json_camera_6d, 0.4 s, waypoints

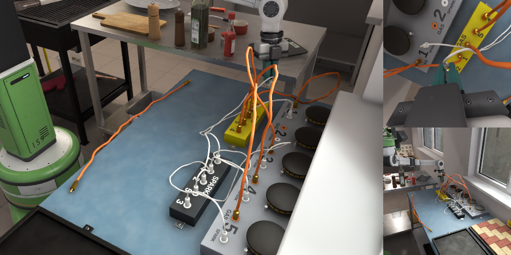R 254 -161 1118, 6 87 49, -98 14 -13, 11. Base. Camera 721, 1 -79 -61
{"arm": {"position": [0.254, -0.161, 1.118], "rotation": [0.180, 0.469, -0.865, -0.982, 0.141, -0.128], "gripper": 0.011}, "base": [0.000, 0.000, 0.000]}

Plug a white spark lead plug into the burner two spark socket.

{"arm": {"position": [0.269, -0.088, 1.045], "rotation": [0.207, 0.187, -0.960, -0.971, 0.160, -0.178], "gripper": 0.000}, "base": [0.000, 0.000, 0.000]}
